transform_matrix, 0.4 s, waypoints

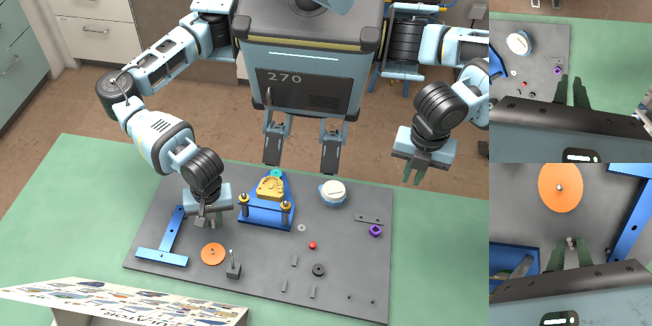R 511 -157 924, 0 0 -100, 36 -93 0, 23. L 409 278 1083, 0 0 -100, 18 98 0, 12. Base. Camera 1042 96 1843, -61 -18 -77, -23 97 -5
right matrix: 0.934 0.357 0.003 0.511 0.357 -0.934 0.003 -0.157 0.003 -0.002 -1.000 0.924; gripper: 0.023
left matrix: -0.984 0.178 -0.002 0.409 0.178 0.984 0.002 0.278 0.002 0.002 -1.000 1.083; gripper: 0.012
base: 0.000 0.000 0.000

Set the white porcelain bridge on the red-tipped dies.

right matrix: 0.934 0.357 0.002 0.511 0.357 -0.934 0.003 -0.157 0.003 -0.002 -1.000 0.924; gripper: 0.017
